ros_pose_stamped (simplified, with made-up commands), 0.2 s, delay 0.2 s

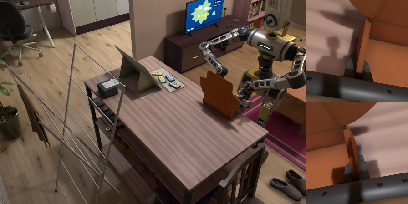R 460 -129 885, 47 -1 -88, -1 -100 1, 9. L 456 107 883, 47 2 -88, -2 -100 -3, 10. Base. Camera 1688 813 2058, -47 -62 -63, -79 61 -1
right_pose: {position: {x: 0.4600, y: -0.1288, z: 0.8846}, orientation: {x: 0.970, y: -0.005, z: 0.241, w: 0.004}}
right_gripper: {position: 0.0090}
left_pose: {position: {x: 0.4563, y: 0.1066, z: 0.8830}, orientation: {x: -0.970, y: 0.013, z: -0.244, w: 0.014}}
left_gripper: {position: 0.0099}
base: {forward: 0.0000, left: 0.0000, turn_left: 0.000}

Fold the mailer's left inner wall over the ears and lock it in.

right_pose: {position: {x: 0.4596, y: -0.1261, z: 0.8827}, orientation: {x: 0.970, y: -0.004, z: 0.242, w: 0.001}}
right_gripper: {position: 0.0065}
left_pose: {position: {x: 0.4578, y: 0.1107, z: 0.8613}, orientation: {x: -0.967, y: 0.019, z: -0.241, w: 0.074}}
left_gripper: {position: 0.0094}
base: {forward: 0.0000, left: 0.0001, turn_left: 0.000}
